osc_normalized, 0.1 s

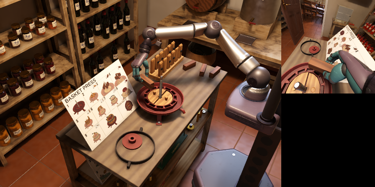R 563 315 210, -37 8 -93, 24 97 -1, 24, tips 15 29 124, 24 68 125, 6 69 125, -10 43 56, -22 41 51. Base. Camera -141 1279 1119, 46 -61 -65, -80 -60 0

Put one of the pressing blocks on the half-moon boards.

[-0.074, -0.043, -0.051, -0.003, -0.002, 0.076, 0.80, 0.000, 0.000, 0.000, 0.000, 0.000, 0.000, 0.000, 0.000, 0.000, 0.000, 0.000, 0.000, 0.000, 0.000, 0.000, 0.000, 0.000, 0.000]
